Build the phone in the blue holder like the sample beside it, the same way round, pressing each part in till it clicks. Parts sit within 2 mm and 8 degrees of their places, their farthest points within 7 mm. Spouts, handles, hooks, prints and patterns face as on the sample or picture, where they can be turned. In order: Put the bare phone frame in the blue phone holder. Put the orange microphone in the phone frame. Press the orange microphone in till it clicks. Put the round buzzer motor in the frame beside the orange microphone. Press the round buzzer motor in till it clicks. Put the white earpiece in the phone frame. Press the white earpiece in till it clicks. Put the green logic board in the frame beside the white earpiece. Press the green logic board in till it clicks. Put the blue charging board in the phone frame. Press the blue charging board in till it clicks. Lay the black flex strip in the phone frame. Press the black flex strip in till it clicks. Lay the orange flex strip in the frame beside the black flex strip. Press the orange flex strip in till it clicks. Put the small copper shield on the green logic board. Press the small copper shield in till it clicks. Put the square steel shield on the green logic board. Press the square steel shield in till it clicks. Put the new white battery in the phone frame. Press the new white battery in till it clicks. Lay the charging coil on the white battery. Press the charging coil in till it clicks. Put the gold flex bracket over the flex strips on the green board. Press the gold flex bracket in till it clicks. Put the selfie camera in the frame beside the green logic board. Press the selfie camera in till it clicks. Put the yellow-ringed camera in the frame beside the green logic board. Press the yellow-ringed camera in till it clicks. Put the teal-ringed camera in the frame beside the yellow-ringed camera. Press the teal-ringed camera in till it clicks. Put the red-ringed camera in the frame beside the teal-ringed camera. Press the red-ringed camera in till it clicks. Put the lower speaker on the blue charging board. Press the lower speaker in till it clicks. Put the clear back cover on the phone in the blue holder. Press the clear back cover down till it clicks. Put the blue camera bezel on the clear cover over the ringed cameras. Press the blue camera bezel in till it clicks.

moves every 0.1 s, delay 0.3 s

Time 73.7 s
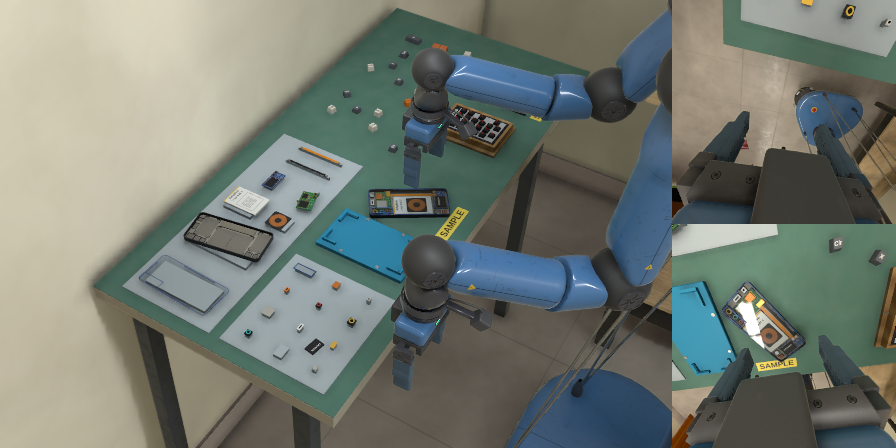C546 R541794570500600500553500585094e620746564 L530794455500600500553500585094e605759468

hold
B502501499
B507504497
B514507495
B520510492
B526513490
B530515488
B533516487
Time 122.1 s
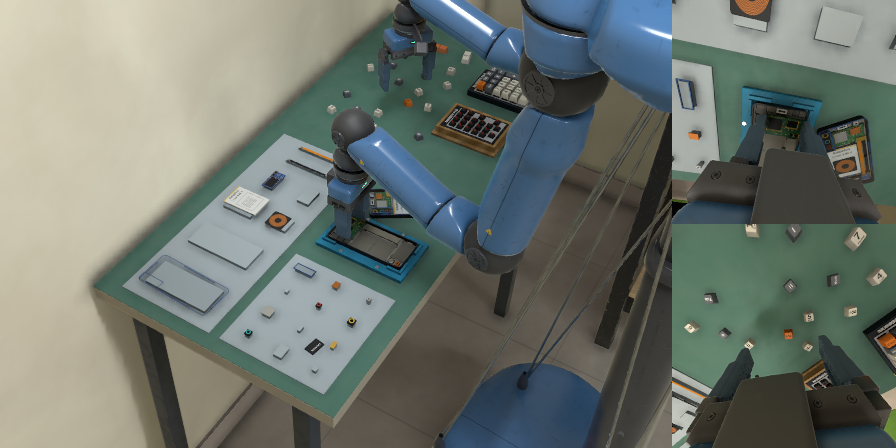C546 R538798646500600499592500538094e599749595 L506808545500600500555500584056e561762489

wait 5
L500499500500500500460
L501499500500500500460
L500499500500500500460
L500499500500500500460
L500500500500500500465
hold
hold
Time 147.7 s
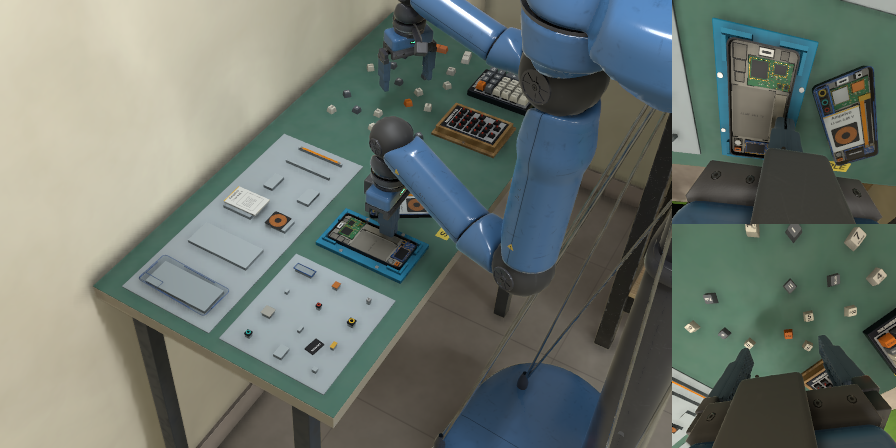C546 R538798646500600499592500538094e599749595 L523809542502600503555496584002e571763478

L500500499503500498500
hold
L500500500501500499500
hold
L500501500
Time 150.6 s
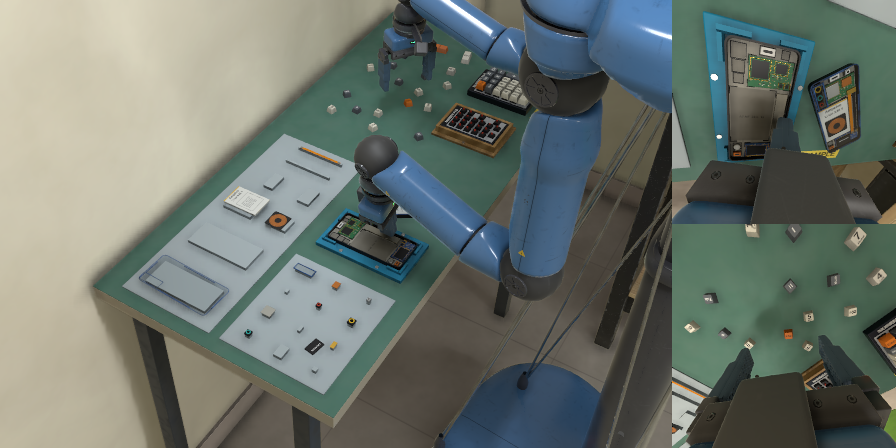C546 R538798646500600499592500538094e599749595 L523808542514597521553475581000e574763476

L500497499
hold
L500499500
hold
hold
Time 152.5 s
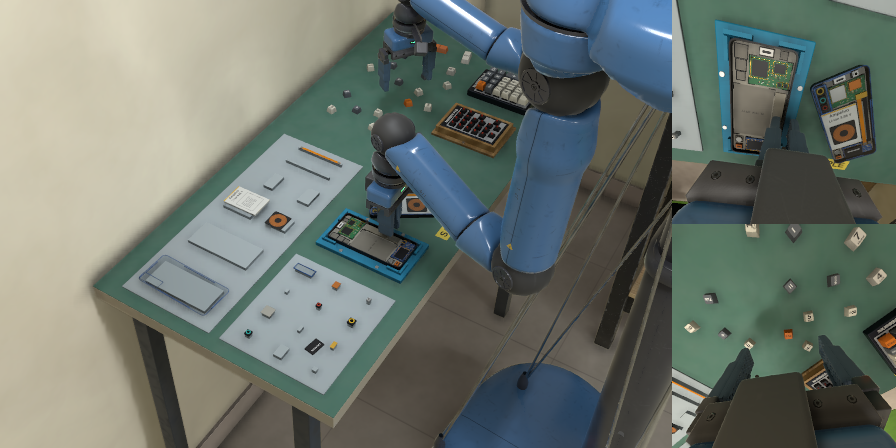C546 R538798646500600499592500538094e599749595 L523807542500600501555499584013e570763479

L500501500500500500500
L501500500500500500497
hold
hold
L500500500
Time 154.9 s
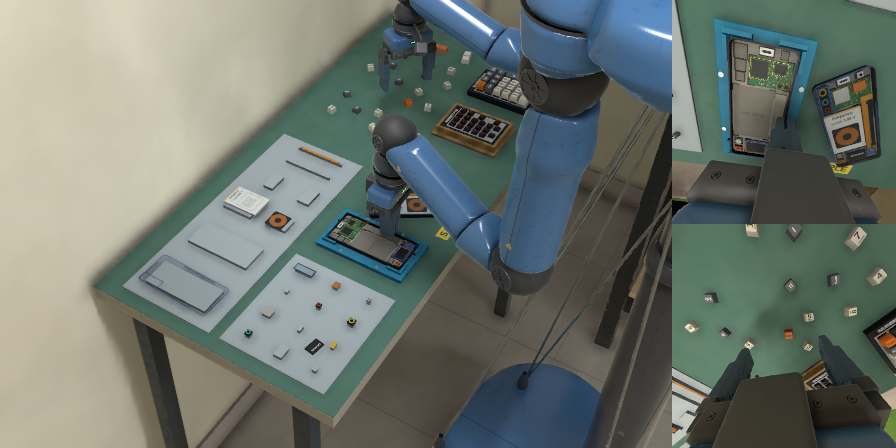C546 R538797646500600499592500538094e599749595 L523809542500600500555500584002e570763479

L500500501507500496500
L500500501507500496500
L501500501506500496500
L501500501504500497500
hold
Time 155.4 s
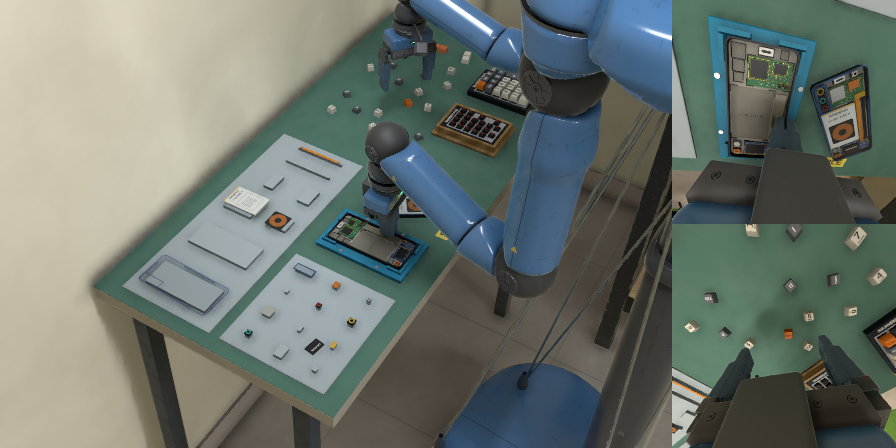C546 R538797645500600499592500538094e599749595 L523808542507599511554487583002e572763477

hold
L501500501502500499500
L501500501503500498500
L501500501503500498500
L501500501503500498500
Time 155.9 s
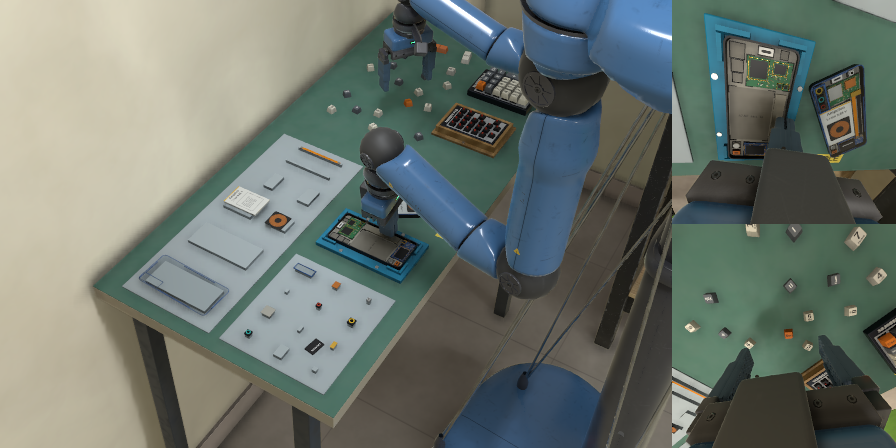C546 R538797645500600499592500538094e599749595 L523808542510598514554483582002e572763477

L500500501503500498500
L501501501
L501501501501500500490
hold
hold
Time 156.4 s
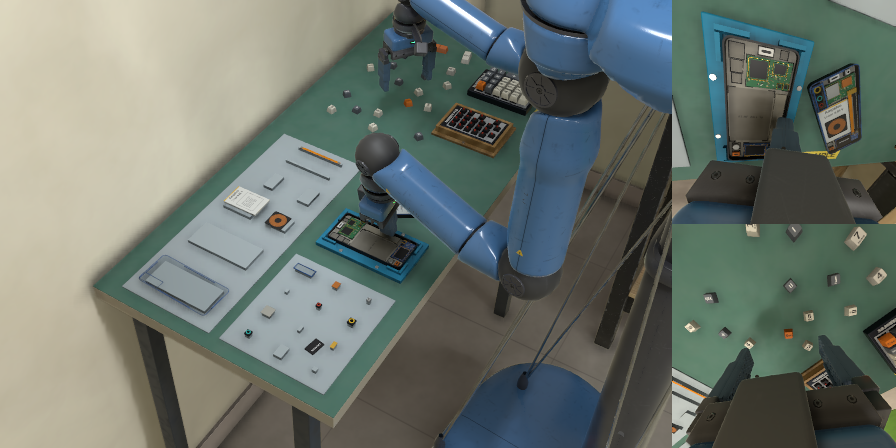C546 R538797645500600499592500538094e599749595 L523808542513597520553476581000e573763476

hold
hold
hold
hold
hold
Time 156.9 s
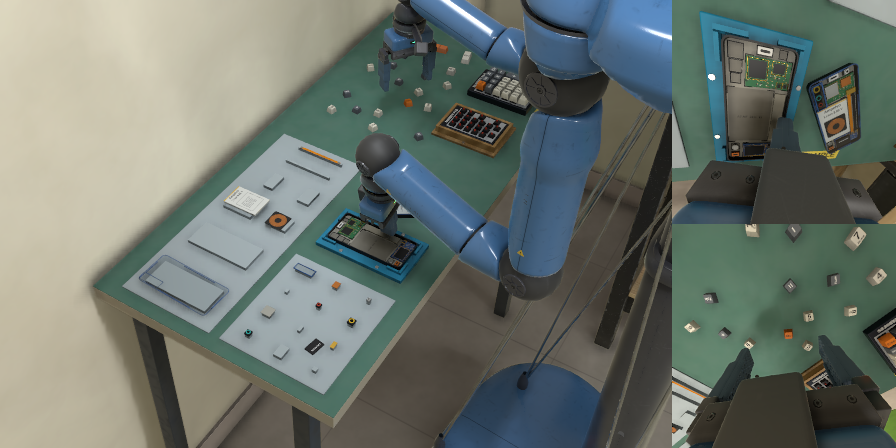C546 R538797646500600499592500538094e599749595 L524808542513597520553476581000e573763476

hold
L500499500500500500526
L499498501499500500500
L496497502498499501500
L493497503497499502500
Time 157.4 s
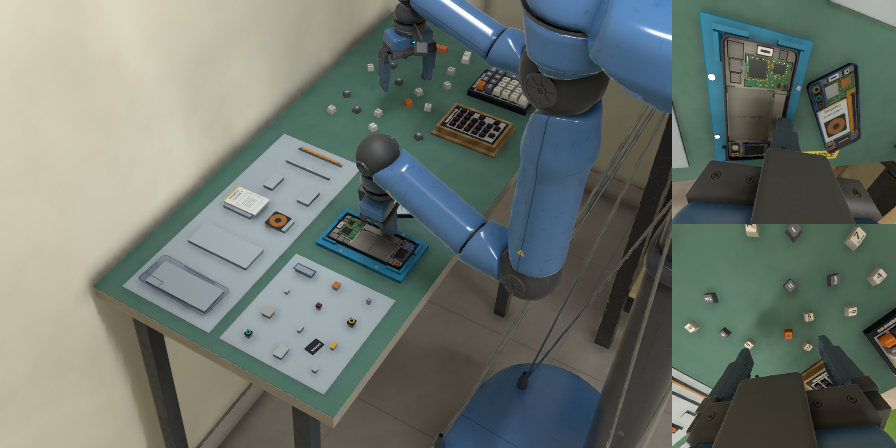C546 R538797646500600499592500538094e599749595 L524808542513597520553476581000e573763476

L490499505496500503500
L489500505495500503500
L491500505495500502500
L494500504496500502500
L496500502
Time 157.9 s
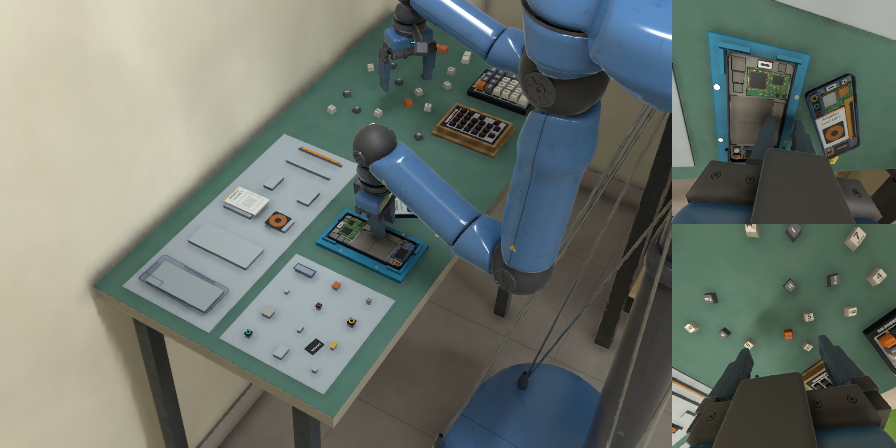C546 R538797646500600499592500538094e599749595 L520807544510598515554482582026e570763479

L499501500
L500501500500500501500
hold
hold
hold
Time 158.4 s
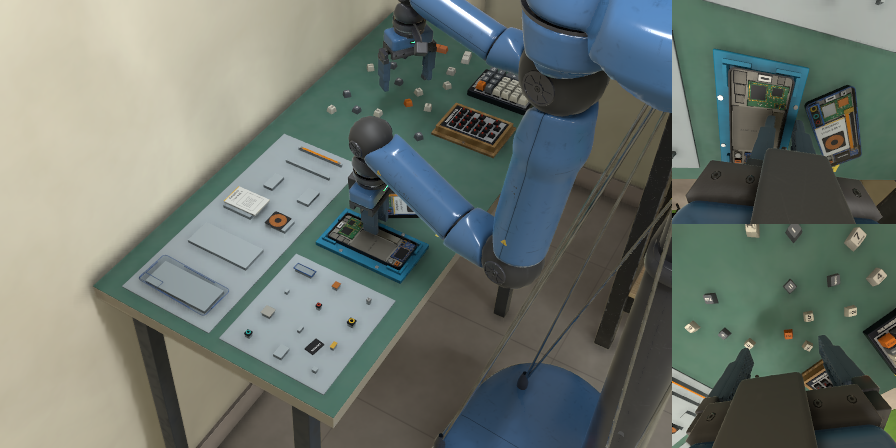C546 R538798646500600499592500538094e599749595 L517807546507599510554488583026e567763482

hold
L503499498499500500497
L507499495498500501500
L513499492496500502500
L518500489495500503500
L520500488495500503497
L519500489496500503500
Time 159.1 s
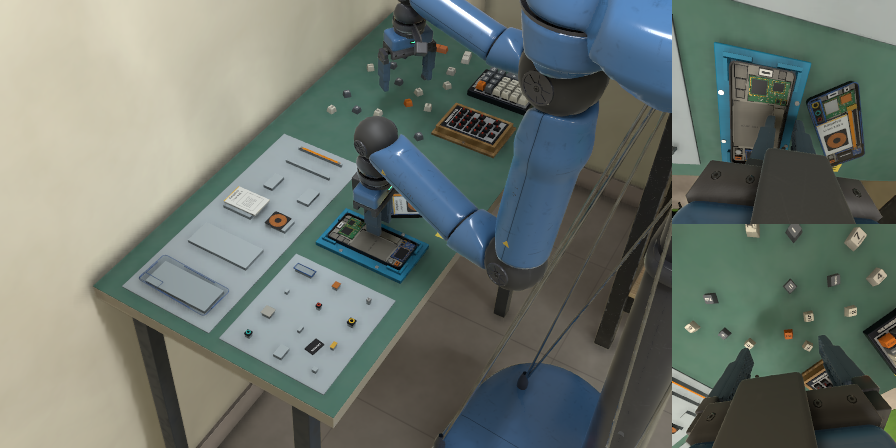C546 R538798646500600499592500538094e599749595 L519807544505600508554491584026e568763481

L514500492497500502497
L509501495
L504503498499500500497
L501503500
L500502500
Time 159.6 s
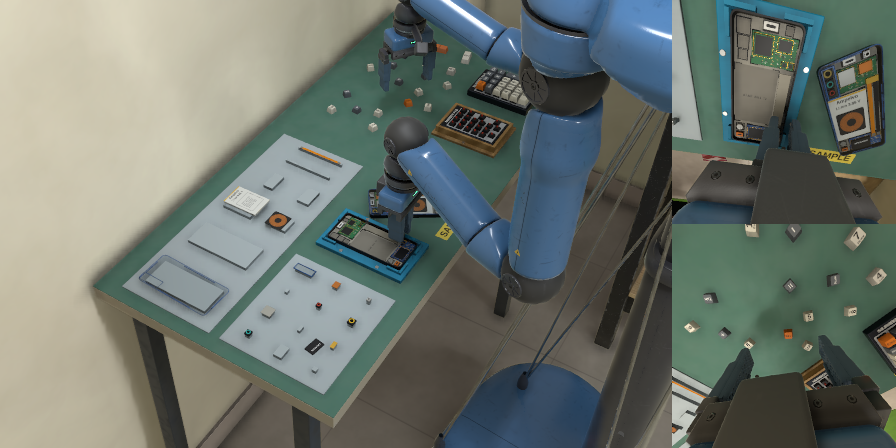C546 R538797646500600499592500538094e599749595 L529807539500600500554500584017e574763474

L500501500
hold
L500500500500500500497
L500500500500500500496
hold
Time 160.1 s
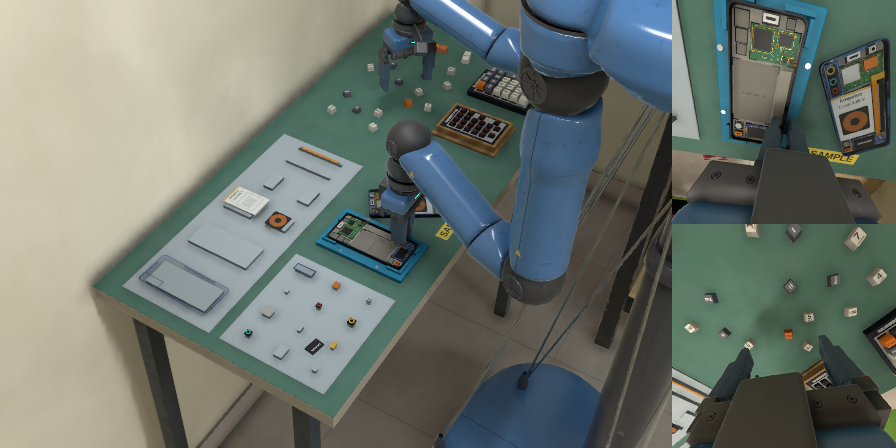C546 R538798646500600499592500538094e599749595 L529809538500600500554500584014e574763474

L500500500500500500497
hold
L500500500500500500497
hold
hold
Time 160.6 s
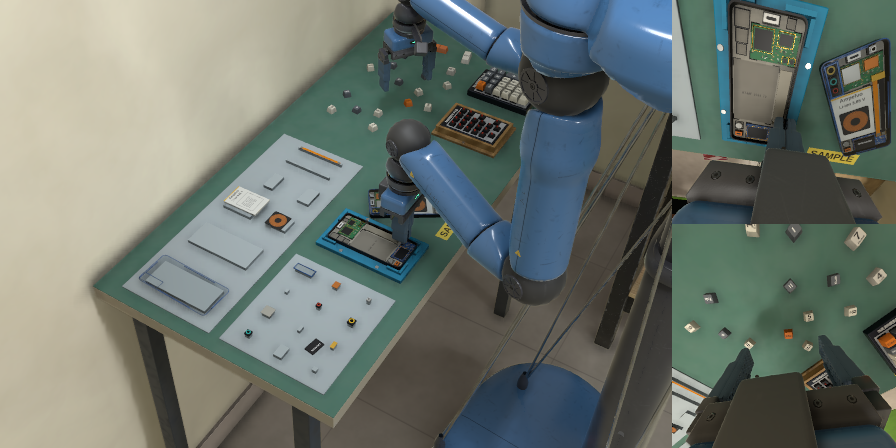C546 R538798646500600499592500538094e599749595 L529809538500600500554500584005e574763474

hold
hold
L501500501500500500509
hold
hold
hold
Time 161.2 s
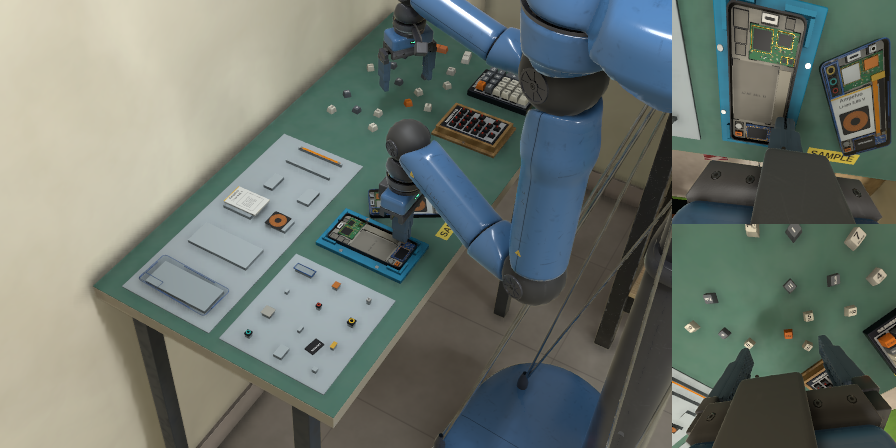C546 R538798646500600499592500538094e599749595 L529809538500600500555500584002e574763474

hold
hold
L500500501
L499500502
L498500503
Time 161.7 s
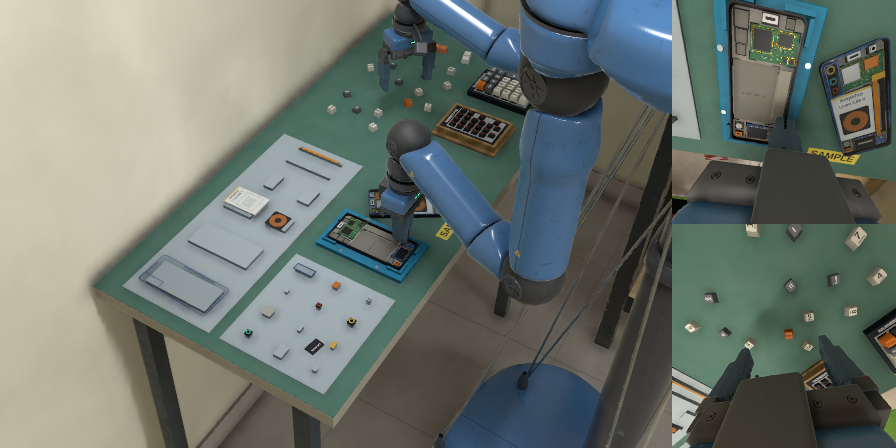C546 R538797646500600499592500538094e599749595 L529809538500600499555501584003e574763474

L497500503
hold
L499500502501500500500
hold
hold
L501500501
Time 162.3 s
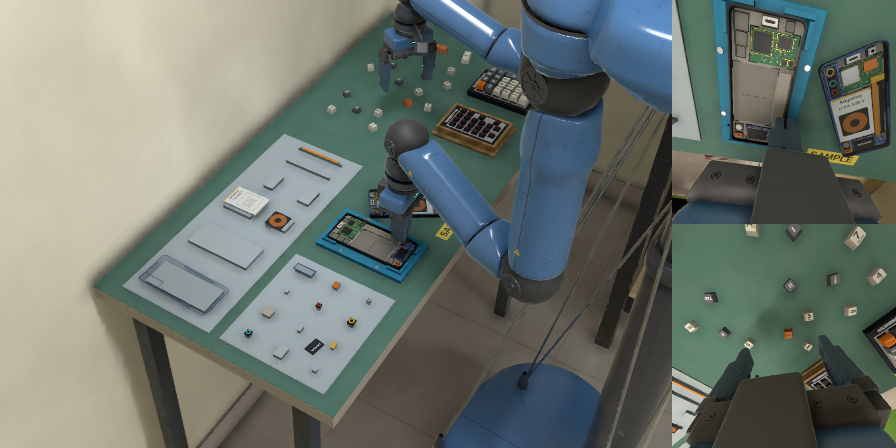C546 R538797645500600499592500538094e599749595 L529809539500600499555501584003e573763475

L502500500
L503500499502500499500
L503500499504500498500
L503499499505500497500
L504499499505499496500
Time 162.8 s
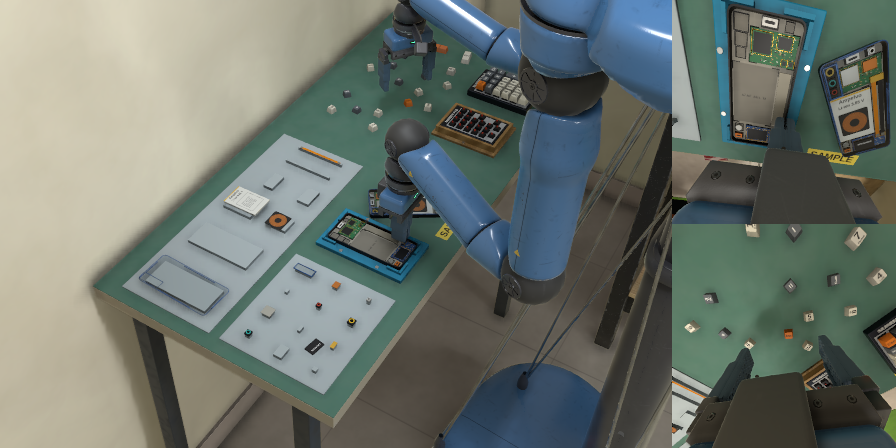C546 R538798646500600499592500538094e599749595 L529809539500600500555500584003e574763474

L504499499505499496500
L504499499506500496509
L502499500506500496500
L502500500505500497500
L502500500503500498497
